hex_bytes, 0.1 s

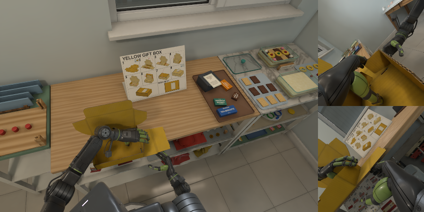R 41 1001 345, -96 0 27, 27 -1 96, 73, tips 15 3 124, 21 91 125, 5 91 125, -13 91 121, -28 93 108. L -46 946 411, 31 94 12, -94 32 -7, 96, tips 15 12 123, 20 -102 125, 4 -104 125, -12 -104 122, -28 -103 103. Base. Camera 980, 6 82 58, 100 -7 0

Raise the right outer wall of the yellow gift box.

8027FC8048008008003DA80080080080080080080080080080080080080080080080481C7F28287EB8013BB801834802800800800800814801800813801800800800800800800
